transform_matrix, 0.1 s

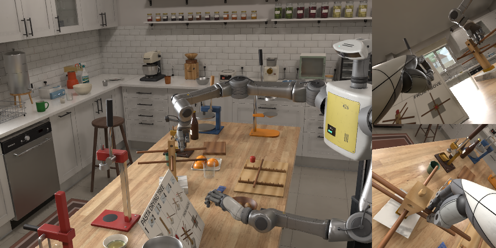R 720 -446 223, 4 26 -97, -17 -95 -26, 6, tips 17 42 135, 26 64 136, 7 64 136, -11 43 71. L 689 1 114, 53 -63 -57, -45 36 -81, 0, tips 27 -88 110, 25 -98 118, 5 -91 120, -14 -84 114. Base. Camera 1094 1339 942, -21 -93 -31, -97 23 -4
right matrix: 0.984 -0.171 0.043 0.720 -0.176 -0.951 0.255 -0.446 -0.003 -0.259 -0.966 0.223; gripper: 0.006; thumb: 0.017 0.042 0.135; index: 0.026 0.064 0.136; middle: 0.007 0.064 0.136; ring: -0.011 0.043 0.071
left matrix: -0.721 -0.451 0.526 0.689 -0.687 0.365 -0.628 0.001 0.092 -0.814 -0.573 0.114; gripper: 0.000; thumb: 0.027 -0.088 0.110; index: 0.025 -0.098 0.118; middle: 0.005 -0.091 0.120; ring: -0.014 -0.084 0.114
base: 0.000 0.000 0.000

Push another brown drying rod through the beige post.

right matrix: 0.984 -0.171 0.045 0.721 -0.177 -0.951 0.254 -0.446 0.000 -0.258 -0.966 0.223; gripper: 0.000; thumb: 0.021 0.059 0.128; index: 0.024 0.053 0.132; middle: 0.006 0.053 0.131; ring: -0.011 0.043 0.072
left matrix: -0.721 -0.451 0.526 0.690 -0.687 0.365 -0.628 0.001 0.091 -0.814 -0.573 0.114; thumb: 0.028 -0.090 0.108; index: 0.025 -0.095 0.117; ring: -0.014 -0.084 0.113
